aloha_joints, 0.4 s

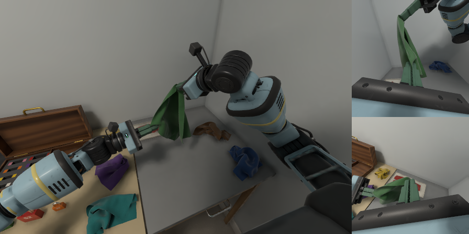R joints 79 36 -33 119 41 -86 10, 579 -174 1198, 83 29 -47, 48 -80 36, 2. L joints 80 28 -75 88 -11 20 52, 555 -60 1055, 24 -97 6, -88 -25 -41, 2. Torso joints 464. Base. Head -17 37. Camera 159 -26 1396, 76 -24 -60, -30 -96 0
[1.392, 0.492, -1.316, 1.540, -0.199, 0.340, 0.913, 0.02, 1.387, 0.621, -0.584, 2.084, 0.722, -1.493, 0.168, 0.02, 0.464, 0.000, 0.000, 0.000, -0.300, 0.650]

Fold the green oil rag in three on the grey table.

[1.285, 0.549, -1.231, 1.774, -0.265, -0.038, 0.790, 0.03, 1.381, 0.703, -0.612, 2.094, 0.801, -1.418, -0.012, 0.03, 0.465, 0.000, 0.000, 0.000, -0.301, 0.649]
